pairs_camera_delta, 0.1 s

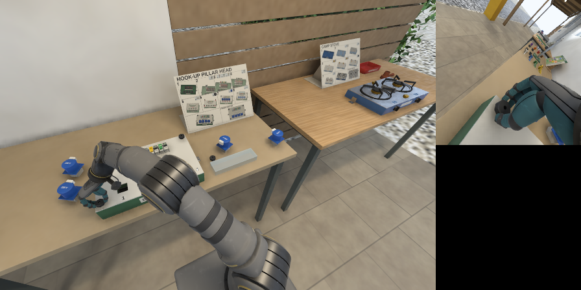R -411 199 633, 1 71 70, -90 31 -31, 22, tips 12 21 104, 18 56 106, 3 55 105. Base. Camera 665, 0 -71 -70

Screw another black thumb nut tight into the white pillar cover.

position x=+1 y=+0 z=+0 rotation rx=+0.5 ry=+20.6 rz=+20.2 grip=-18 thumb thumb_x=+2 thumb_y=+22 thumb_z=-7 index index_x=-1 index_y=-15 index_z=-5 middle middle_x=+1 middle_y=-4 middle_z=-2 | base forward=+0 left=+0 turn_left=+0.0
